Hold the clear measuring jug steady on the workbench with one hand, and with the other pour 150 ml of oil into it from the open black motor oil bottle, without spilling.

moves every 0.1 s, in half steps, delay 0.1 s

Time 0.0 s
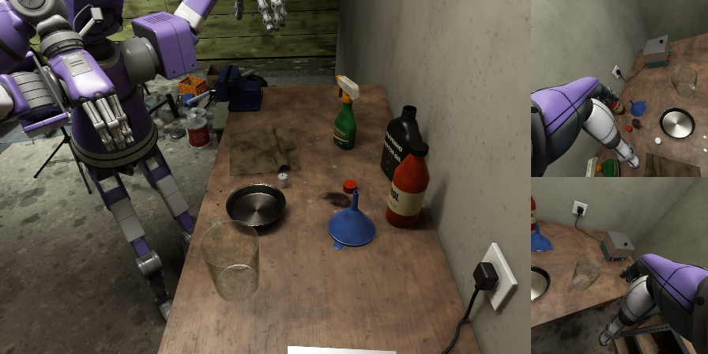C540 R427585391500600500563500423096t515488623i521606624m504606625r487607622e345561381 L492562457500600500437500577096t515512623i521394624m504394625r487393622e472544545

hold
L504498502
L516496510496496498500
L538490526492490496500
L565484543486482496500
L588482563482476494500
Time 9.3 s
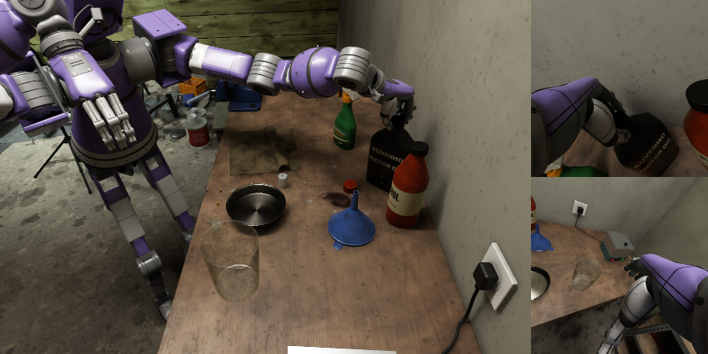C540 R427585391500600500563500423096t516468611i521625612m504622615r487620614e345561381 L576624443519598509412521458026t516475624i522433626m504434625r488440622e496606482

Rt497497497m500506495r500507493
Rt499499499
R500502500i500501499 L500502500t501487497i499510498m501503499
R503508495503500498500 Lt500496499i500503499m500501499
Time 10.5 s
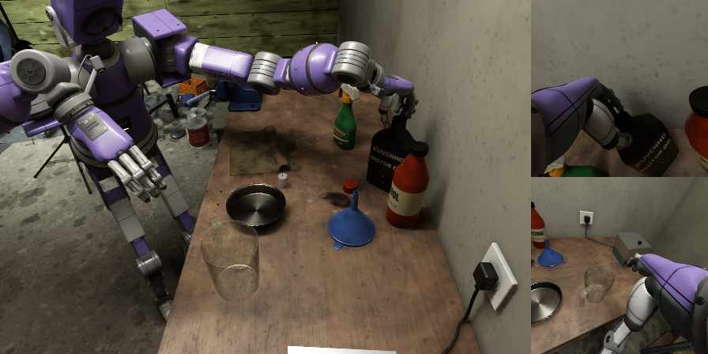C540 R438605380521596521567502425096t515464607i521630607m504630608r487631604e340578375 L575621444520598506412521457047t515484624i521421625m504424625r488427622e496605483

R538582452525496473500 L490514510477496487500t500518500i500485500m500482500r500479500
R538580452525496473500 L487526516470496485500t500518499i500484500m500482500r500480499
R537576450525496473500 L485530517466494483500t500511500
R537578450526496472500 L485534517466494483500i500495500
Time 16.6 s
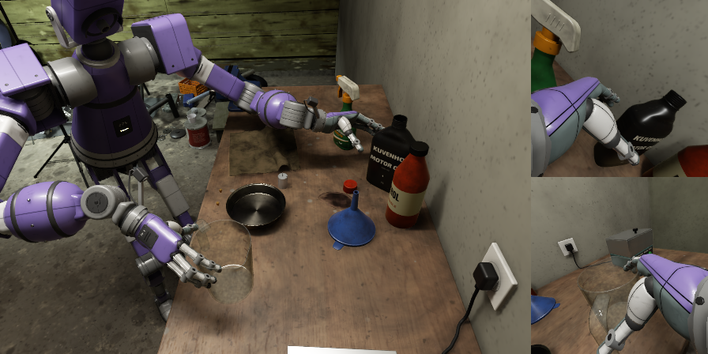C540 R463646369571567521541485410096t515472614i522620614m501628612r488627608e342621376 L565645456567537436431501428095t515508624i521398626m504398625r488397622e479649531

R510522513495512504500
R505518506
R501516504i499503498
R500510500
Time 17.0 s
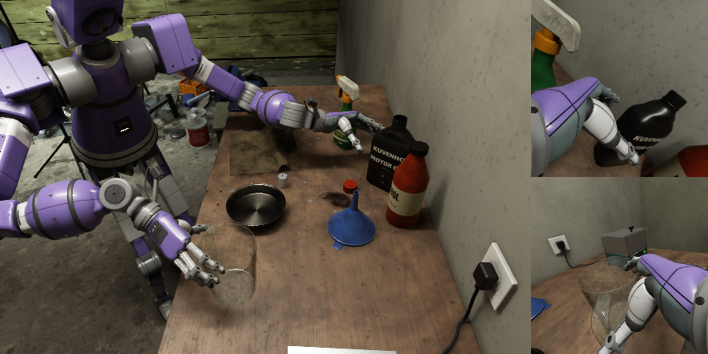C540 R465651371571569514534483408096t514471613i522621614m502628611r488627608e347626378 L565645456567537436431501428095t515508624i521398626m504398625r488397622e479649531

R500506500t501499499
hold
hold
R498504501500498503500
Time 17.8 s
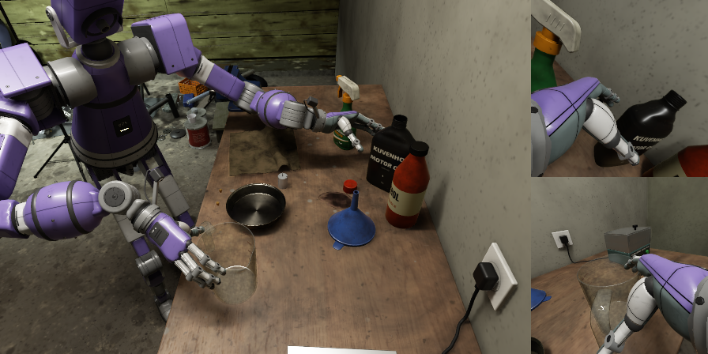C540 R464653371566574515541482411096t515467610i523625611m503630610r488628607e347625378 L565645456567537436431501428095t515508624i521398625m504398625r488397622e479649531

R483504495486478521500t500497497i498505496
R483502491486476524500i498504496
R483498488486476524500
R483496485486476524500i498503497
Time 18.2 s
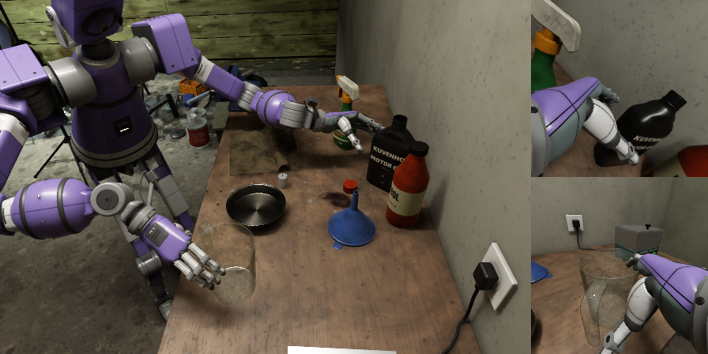C540 R460654370550585517558481421096t515464607i522629607m503632607r488631605e346618375 L565645456567537436431501428095t515508624i521398626m504398625r488397622e479649531

R484496487485476522500i498503498m502497501
R486494488485476522500
R486494486485476522500m502497502
R488494484486476524500m502497502
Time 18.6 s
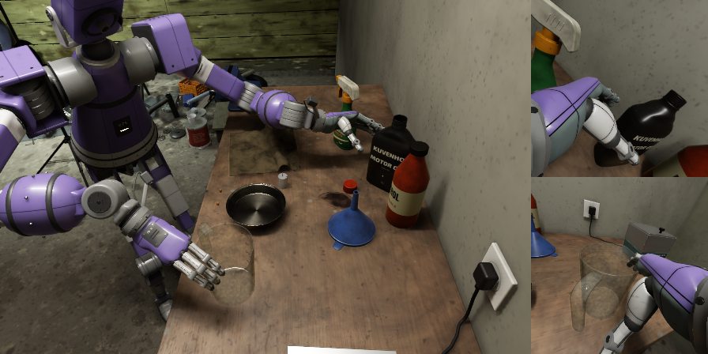C540 R456653367533593514573484434096t515464606i521630606m503631607r488631605e346609373 L565645456567537436431501428095t515508624i521398626m504398625r488397622e479649531

R489492486486476524500
R490492487486478521500i498501500
R490494487486480518500
R494494489490486513500
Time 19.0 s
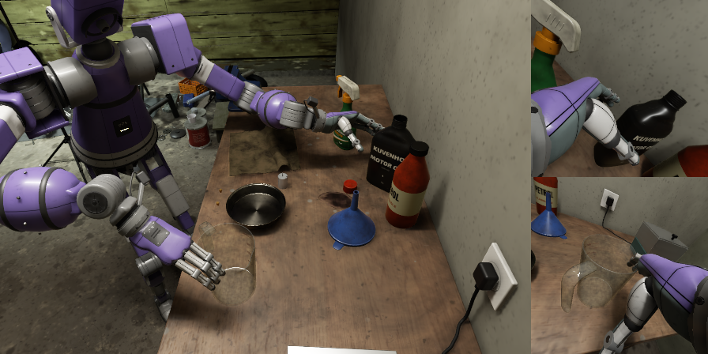C540 R453652364516598508585490448096t515463606i521631606m504630609r488631605e348603372 L565645456567537436431501428095t515508624i521398626m504398625r488397622e479649531

R498496494495492509500i499500500e507482499
Ri499499500
Rm502500500
hold
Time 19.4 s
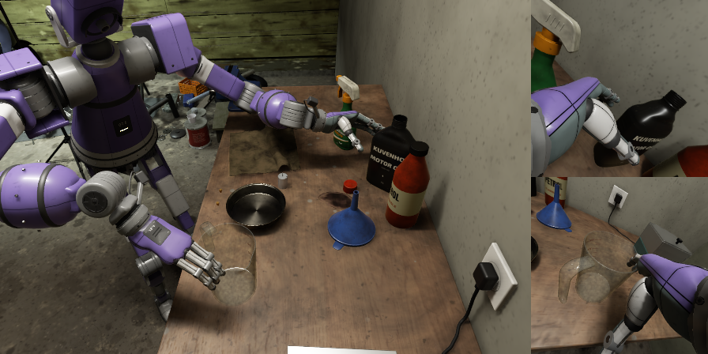C540 R452652363510599506588494453096t515463606i521631606m504629609r488631605e350600372 L565645456567537436431501428095t515508624i521398625m504398625r488397622e479648531

Ri499499500m501501499
Rm501501499
R500498500498500501500m501501499
R499494498i499499501
R500486500m501501500
R499482498
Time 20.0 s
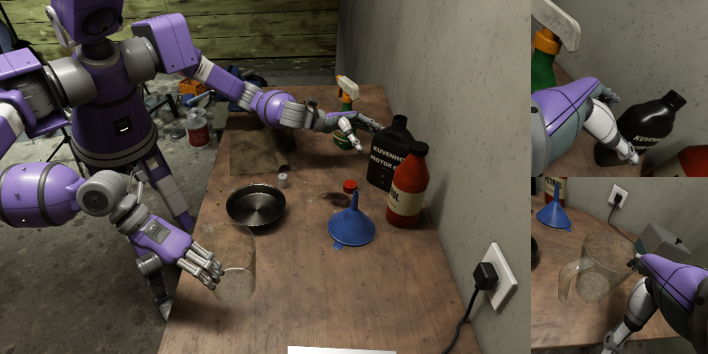C540 R452651362510599505588494453096t515463606i521629607m505630608r488631605e350599372 L565645456567537436431501428095t515508624i521398626m504398625r488397622e479648531

R499484498m500501500
R499490498i499501500
R500494500
hold
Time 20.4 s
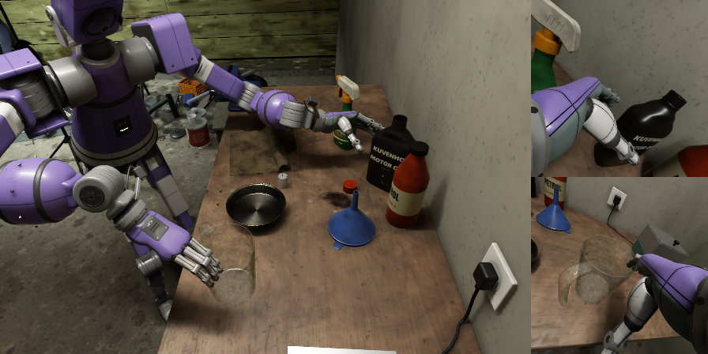C540 R452648362510599505588494453096t515463606i520629607m504631608r488631605e350598372 L565645456567537436431501428095t515508624i521398625m504398625r488397622e479648531

Rm500501499
Ri500500499
hold
Ri501500500m501500500
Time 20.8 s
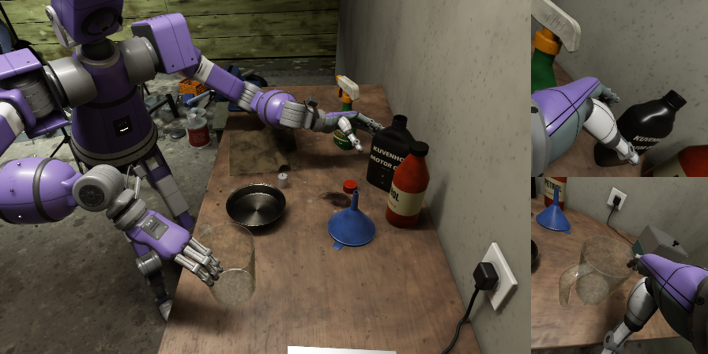C540 R452648362510599505588494453096t515463606i520629607m504631607r488631605e350598372 L565645456567537436431501428095t515508624i521398625m504398625r488397622e479648531

R502494499i501500500m501499500
R500488497
R499480496
R499474496m500500501
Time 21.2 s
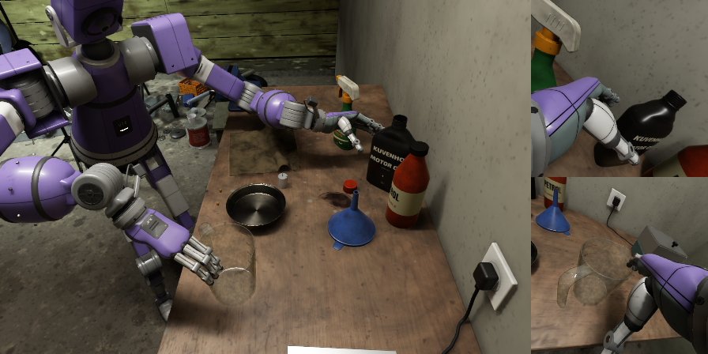C540 R452646362510599505588494453096t515463606i521629607m505631608r488631605e350598372 L565645456567537436431501428095t515508624i521398625m504398625r488397622e479648531

R499476496
R499484498
R499492498m499500500
hold
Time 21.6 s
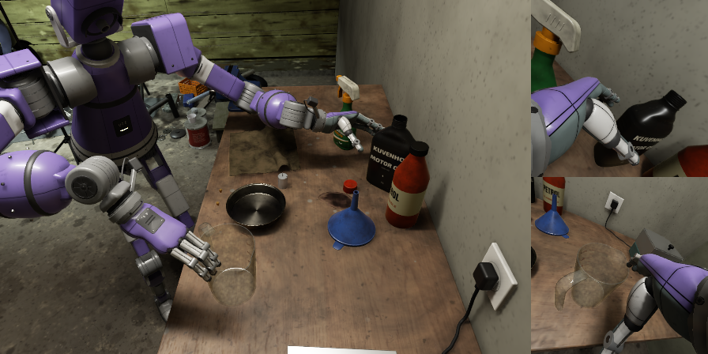C540 R451642361510599505588494453096t515463606i521629607m505631608r488631605e350596372 L565645456567537436431501428095t515508624i521398625m504398625r488397622e479648531

hold
hold
R496500495503500498500
R494500489506500495500
R492500483511502494500
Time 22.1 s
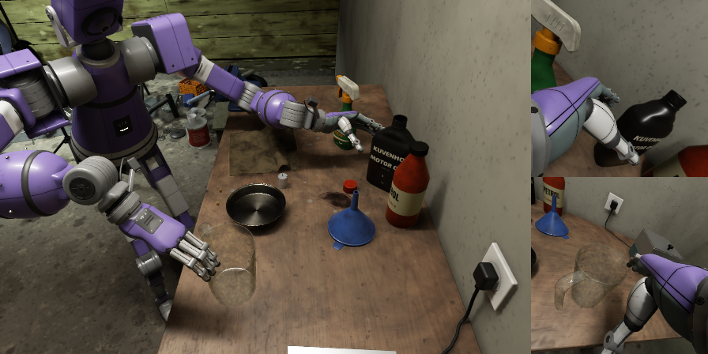C540 R451642360511599506588493453096t515463606i521629607m504631608r488631605e349596372 L565645456567537436431501428095t515508624i521398626m504398625r488397622e479648531

R491500479515504490500
R493504478523506487500
R497508477526506485500
R505510481529506482500
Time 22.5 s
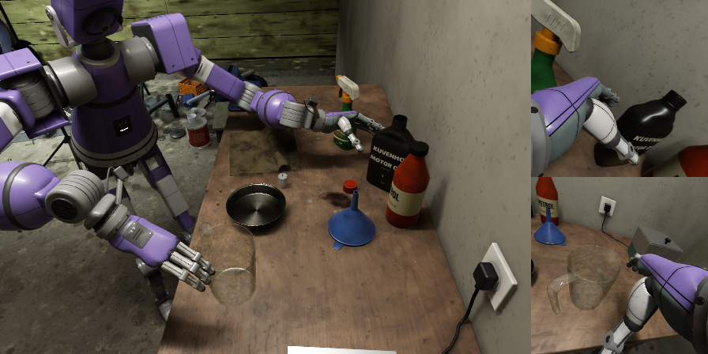C540 R450642357518597519586493450096t515463606i521629607m504631608r488631605e346598372 L565645456567537436431501428095t515508624i521398626m504398625r488397622e479648531

R509514485531506481500
R513518490531508481500
R517518492531508481500
R518518494531506481500
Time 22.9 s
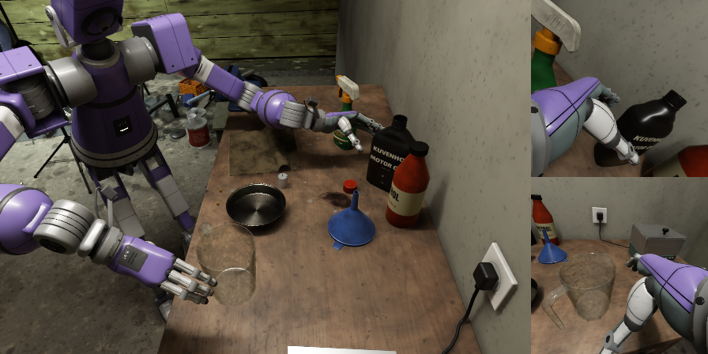C540 R452645355532587537583494444096t515463606i521629607m504631608r488631605e345604373 L565645456567537436431501428095t515508624i521398625m504398625r488397622e479648531

R517520492531506481500
R517520492531508481500 L502500499
R517520492531508481500 L503502498
R518520496531506481500 L508504494
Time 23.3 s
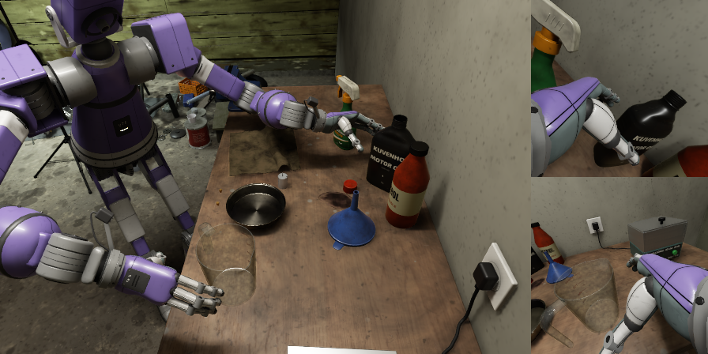C540 R457648354546571554579495439096t515463606i521629607m504631608r488631605e348612374 L565645456567537436431501428095t515508624i521398626m504398625r488397622e479648531

R518520496529506482500 L510506490
R520522499526506485500e523562520 L514508486497502500500e507498489
R521526504522506485500t500503503i500498503m500497503r500497503e527572527 L518510484t500497500i500501500m500503500r500503500
R523532513517504489500t500503502i500499501m500498501r500495504e525564529 L520512484497502500500t500496500i500503500m500504500r500504500
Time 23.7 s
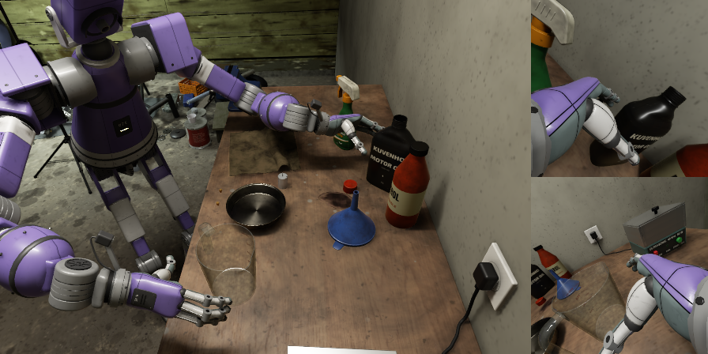C540 R461652354555553564576499435096t515464606i521629607m504631608r488631605e352623377 L568646454567536435430500428095t515508624i521398626m504398625r488397622e480649529

R524530517512504493500t500510507i500494504m500496502e524548527 L520510484t500498500m500501500
R522526521508502497500t500503503i500496503m500497503e519532521 L519510485t500495501i500502500m500502500
R519522521t500506504i500494504m500497502e513520513 L514508486499500498500t499500500m500501500
R515518516t500497498i500500501m500499501 L508508491
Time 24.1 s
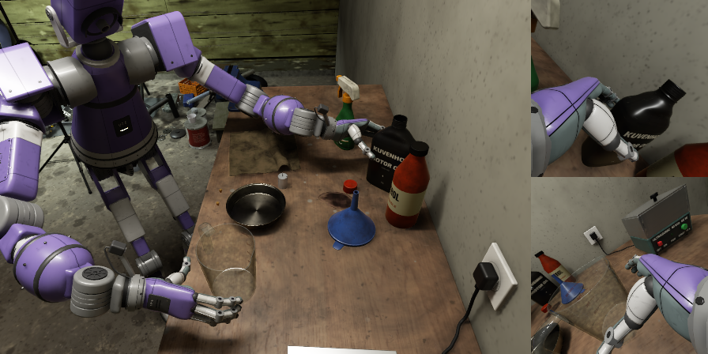C540 R466657358559545567575500434096t515470612i521625611m504627612r488626609e357634382 L572648450567535434430500429087t515503625i521401626m504401625r488401621e481648525

R510510510t500503502i500497502m500498501 L505504496
R504504505t500512506i500493503m500495502 Lt500501500
Rt500498499i500501499m500500501 L502500499
R500500500
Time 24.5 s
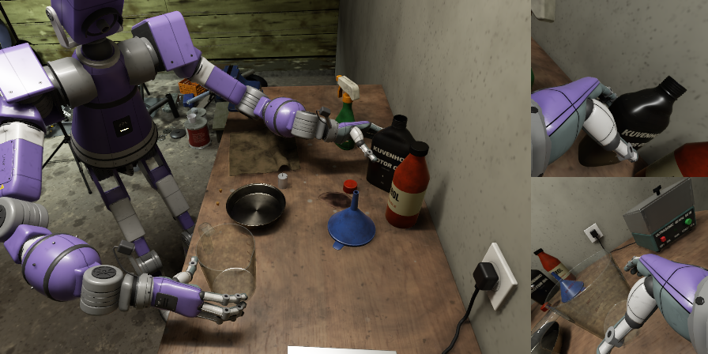C540 R467659359559545567575500434096t515476615i521619614m504623613r488626609e358636383 L573649450567534434430500429088t515505624i521402626m504402625r488401621e481649523

Rm500503499
R500500500t500499500i500499501m500497502r500497502 Lt500498500i500502500m500503500r500503500
R502502503t500504502i500496503m500495503r500495504 L503502498i500501500m500501500r500504500
R506506508t500504503i500496503 L507504492t500494501i500502500m500502500
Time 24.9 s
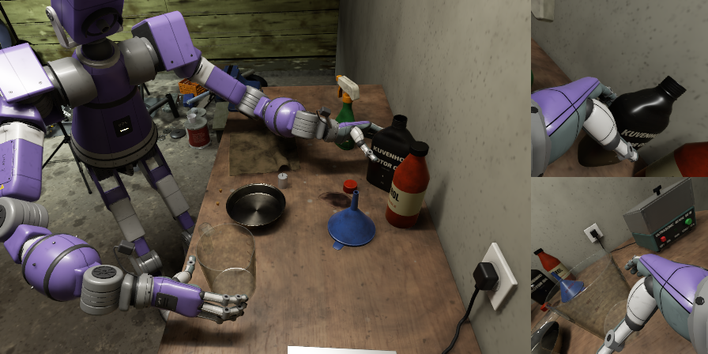C540 R467659359559545567575500434096t515470612i521623612m504624614r488624610e358636383 L573649449567534434430500429086t515504625i521403626m504403625r488403621e481649523

R513512513t500501501i500501500m500501500 L513508487t500497500i500502500m500502500
R515514516t500502501i500500499m500501499r500497503 L516510485t500497500i500501500r500504500
R514512514i500497503m500496504r500496503 L514506486t500502499m500502500r500502500
R509508511t500504502m500495503r500495504 L508504491t500498499i500503499m500505500r500505500
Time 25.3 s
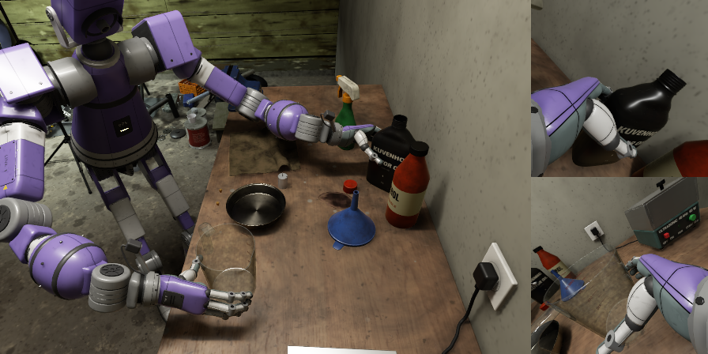C540 R470661362559545567575500434096t516473614i521621614m504622615r488620614e359637384 L576651447567535434430500429080t515500625i521405626m504405625r488407621e481649519

R504504505t500505503i500497503m500495504r499494504 L503502495t500497500i500503500m500505500r500505500
R501502502t500504503i500494504m500495503r499494503 Lt500495500i500504500m500505500r500505500
Ri500493504m500495503r500494503 Lt500495500i500505500m500505500r500505500
Rt500501501i500494504m500495503r500494503 Lt500496500i500504500m500505500r500505500
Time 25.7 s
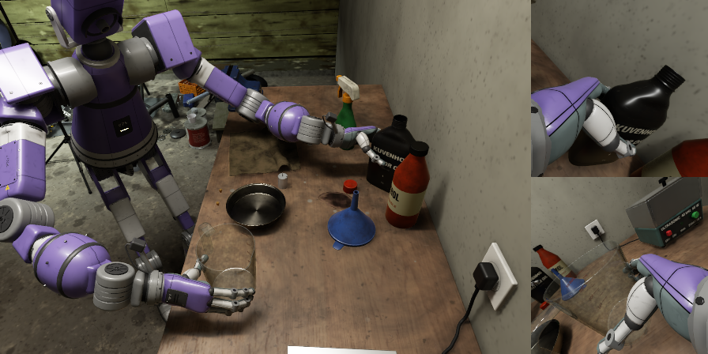C540 R471662363559545567575500434096t515478617i521616619m504615620r487613618e360637385 L576651446567534434430500429072t515497624i521409626m504411625r488412621e482649517

Rt500502501i500494503m500495503 Lt500496500i500504500m500505500r500505500
Rt500503502i500499500m500496503r500496502 Lt500495500i500505500m500505500r500505500
Rt500503502i500501499m500495503r500496501 Lm500505500r500505500
Rt500504502m500495502r500496501 Lt500496500i500504500m500505500r500505500
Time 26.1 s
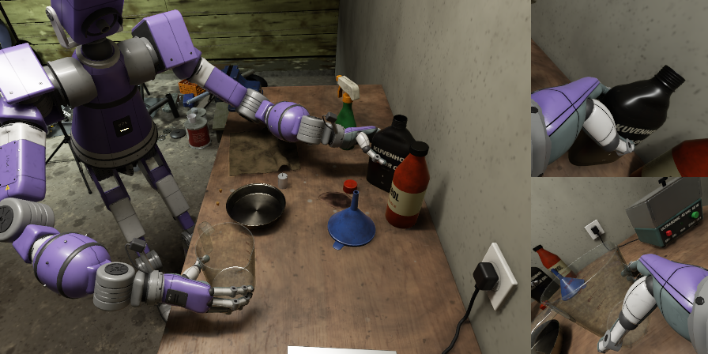C540 R471662363559545567575500434096t515481619i521610621m504609624r487607621e360637385 L576651446567534434430500429060t515491624i521415625m504417625r488418621e482649518

Rt500506503m500494501r500495500 Lt500496500i500505500m500505500r500505500
Rm500495500r500495500 Lt500501500i500505500m500505500r500499500
Rt500501500m500499500r500501500 Li500505500m500499500
Rt500505501i500498501 Li500505500m500499500
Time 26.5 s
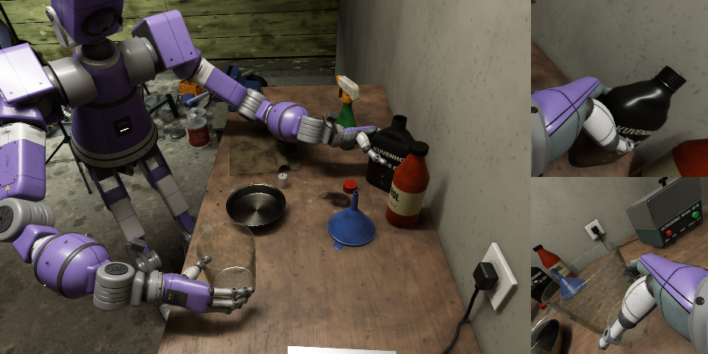C540 R471662363559545567575500434096t515484621i521612620m504605625r488601622e360637385 L576651446567535434430500429055t515491624i521420625m504421626r488421622e482649518

Rt500507502i500496502m500498501 Li500501500
Rt500506502m500497501 Lt501491500i500503500m500504500r500501500
Rm500495501r500499500 Lt501480498i500509499m500507499r500502500
Rt500505501i500497501 Lt502470495i500516497m500509498r500504500
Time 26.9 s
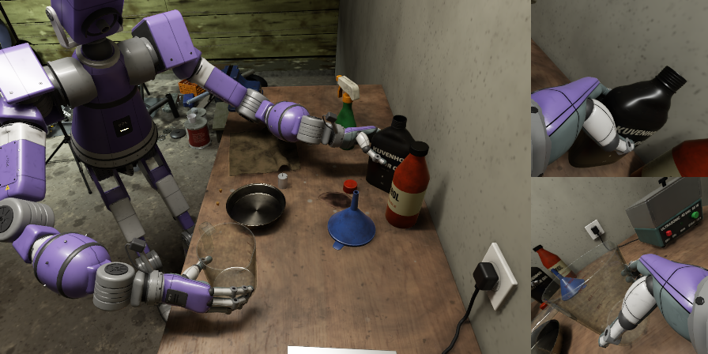C540 R471662363559545567575500434096t515486622i521611621m504606625r487605622e360637385 L576651446567535434430500429054t515490624i521421626m504421626r488420622e482649518

Lt502469494i500517496m500509497r500504500
Rm500495500r500499500 L500496500t502468493i499520496m500512497r500504499
L498492501r500504499
L494476502
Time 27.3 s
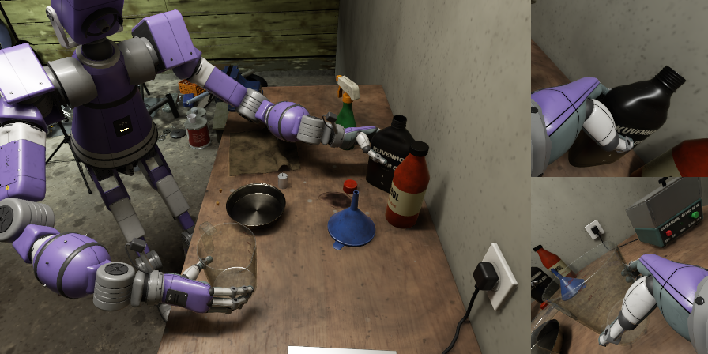C540 R471662363559545567575500434096t515487622i521611621m504606625r487603622e360637385 L576651446567535434430500429051t515488624i521422625m504422625r488422621e482649517

L487460503
L476444501e508488514
L468440502e510486515
L474450503
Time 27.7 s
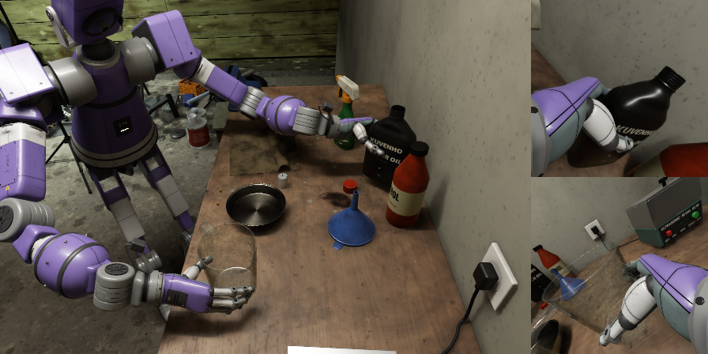C540 R471662363559545567575500434096t515487622i521611621m504606625r487603622e360637385 L573642446567535434430500429051t515488624i520422625m503422625r487422621e483648519

L481468502
Rt498503501i500496502m501494501 L490484500
hold
hold
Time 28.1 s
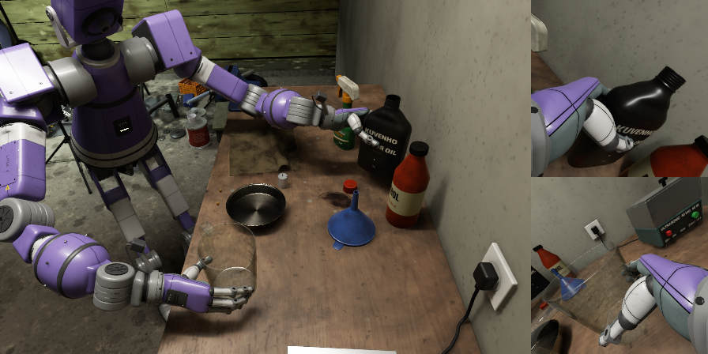C540 R471662363559545567575500434096t515486622i521610622m504605625r487603622e360637385 L569636446567535434430500429051t515488624i520422625m503422625r487422621e484646521

hold
Rt500506501i500498500m500497500 L496490501
L488478501
L477462503
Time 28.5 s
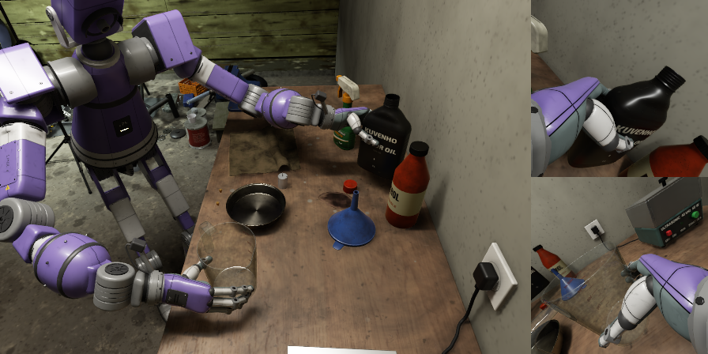C540 R471662363559545567575500434096t515486622i521610622m504605625r487603622e360637385 L569635447567535434430500429051t515488624i520422625m503422625r487422621e484646521

Rt499503501i500497501m500494501 L467446503
L458430502500502500500e514484504
L452420500500504500500e517478502
L449430494504508499500e516478500
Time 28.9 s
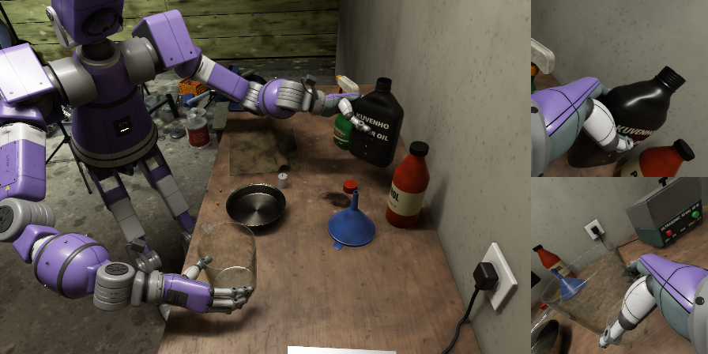C540 R471662363559545567575500434096t515485622i521609622m504605625r487603622e360637385 L561623447566535434429500429051t515488624i520422625m503422625r487422621e485644521

L452442487509512498500e514480499
L459464477513520497500e512482503
L464478470516526498500e511484507
L469490464518530496500e510484510
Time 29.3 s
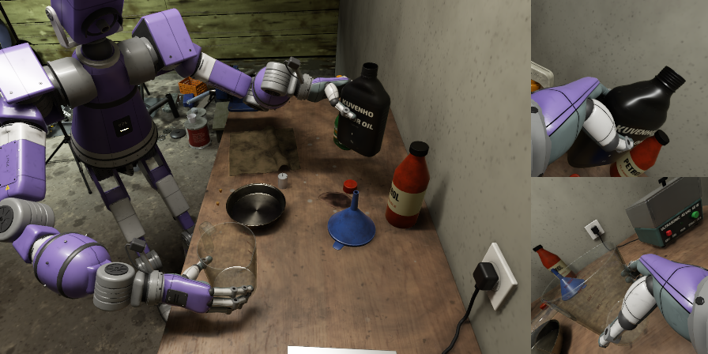C540 R471662363559545567575500434096t515486622i521609622m504605625r487603622e360637385 L552614443559539429422506438051t515488624i520422625m503422625r487422621e488640521

L469498461519530495500e507484509
L469502458520532497500t501468493m501511498r500503500e509484508
L469500458520534497500e509482505
L471504457520534497500e510482503
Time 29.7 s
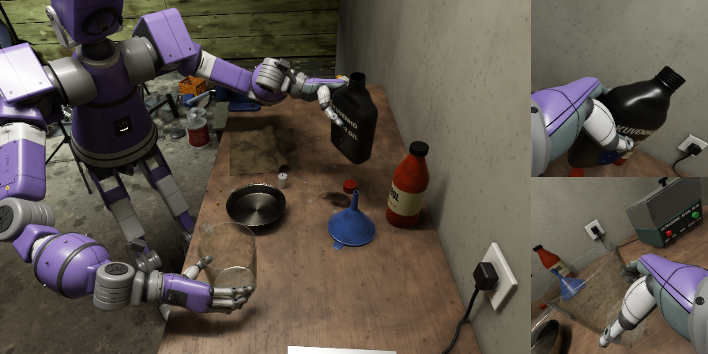C540 R471662363559545567575500434096t515486622i521609622m504605625r487603622e360637385 L545614435544548424411515458051t515488624i520422625m504422625r487422621e490637523

L471500457521534494500e512480499
L469500458520532497500e513480494
L469500458520532497500
L469498458520532497500
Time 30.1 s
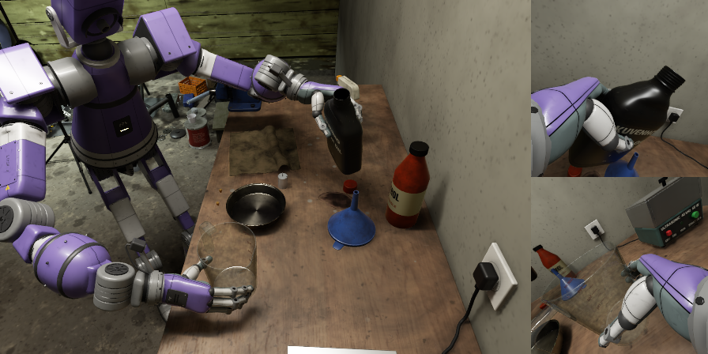C540 R471662363559545567575500434096t515486622i521609622m504605625r487603622e360637385 L538615425527559424404522483051t514488624i520423625m504422626r487422621e492633522

L471502457520532497500
L471500457520534497500
L471500457522534495500
L468500456521532494500
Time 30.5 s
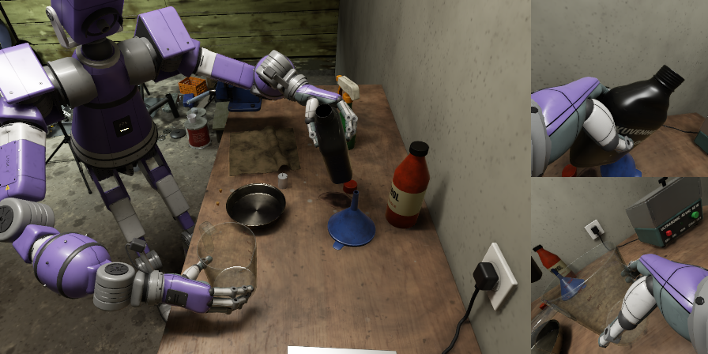C540 R471662363559545567575500434096t515486622i521609622m504605625r487603622e360637385 L531615416511569429404525510051t514488624i520423625m504422626r487422622e495629518

L468502456519532495500
L470502455520532497500
L470500455520532497500
L470500455520532497500
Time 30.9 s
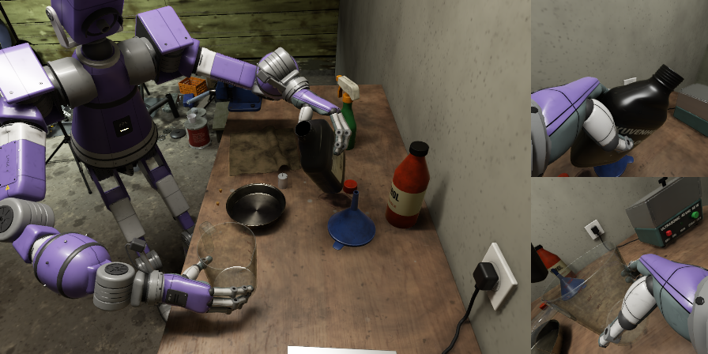C540 R471662363559545567575500434096t515486622i521609622m504605625r487603622e360637385 L524617407498579439410525535051t514488624i520423625m504422626r487422622e497626511

L468500454520534497500
L468500454522534495500
L468502454521532494500
L468502454521532494500
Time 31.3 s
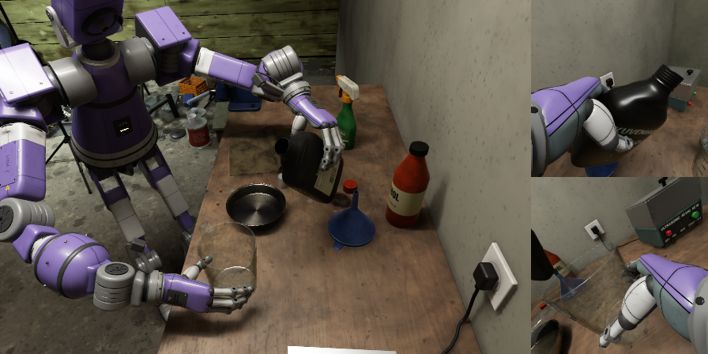C540 R471662363559545567575500434096t515486622i521609622m504605625r487603622e360637385 L517617398487588454422520559051t514488624i520423625m504422626r487422622e497621500

L468502454520532497500
L468500454520532497500
L468500454520532497500
L468502454521530494500
